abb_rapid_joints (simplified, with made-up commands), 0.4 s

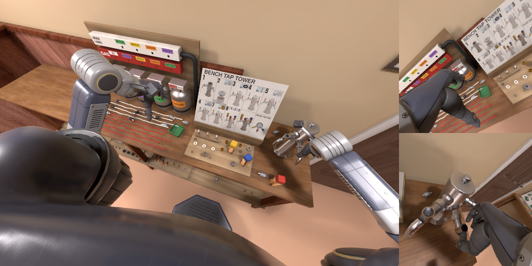R joints 69 64 -96 107 26 -86 82, 477 -331 962, 0 0 -100, 74 -67 0, 14, tips 18 26 107, 18 67 108, 6 44 72, -10 40 64, -21 38 57. L joints 74 58 -50 130 60 -108 27, 382 295 1131, 0 0 -100, -100 0 0, 96, tips 15 12 123, 21 -106 124, 4 -106 125, -13 -107 122, -28 -104 102. Torso joints 660. Base. Camera 98 23 1507, 50 18 -85, 33 -94 0
T_ROB_R: MoveAbsJ [68.7,63.6,-96.0,106.9,26.4,-86.3,81.5], v10, fine, tool0;
T_ROB_R: g_MoveTo 14.0;
T_ROB_R: Set_thumb [17.8,26.4,106.8];
T_ROB_R: Set_index [17.5,67.1,108.0];
T_ROB_R: Set_middle [6.2,43.7,72.3];
T_ROB_R: Set_ring [-9.6,40.0,63.8];
T_ROB_R: Set_little [-20.9,38.4,57.1];
T_ROB_L: MoveAbsJ [74.2,57.9,-50.0,129.6,60.1,-108.0,26.6], v10, fine, tool0;
T_ROB_L: g_MoveTo 96.0;
T_ROB_L: Set_thumb [15.0,12.0,123.1];
T_ROB_L: Set_index [21.1,-105.7,124.2];
T_ROB_L: Set_middle [4.0,-106.2,125.3];
T_ROB_L: Set_ring [-12.5,-106.9,121.5];
T_ROB_L: Set_little [-28.1,-104.4,102.2];
Set_torso [659.8];
Set_base [0.0,0.0,0.0];

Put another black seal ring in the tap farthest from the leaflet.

T_ROB_R: MoveAbsJ [68.6,63.9,-95.4,107.3,26.9,-87.0,81.4], v10, fine, tool0;
T_ROB_R: g_MoveTo 14.4;
T_ROB_R: Set_thumb [17.7,26.9,107.1];
T_ROB_R: Set_index [17.5,66.9,107.9];
T_ROB_R: Set_middle [6.5,43.9,74.5];
T_ROB_R: Set_ring [-9.6,40.0,65.7];
T_ROB_R: Set_little [-20.6,38.8,58.5];
Set_base [0.0,0.2,0.0];
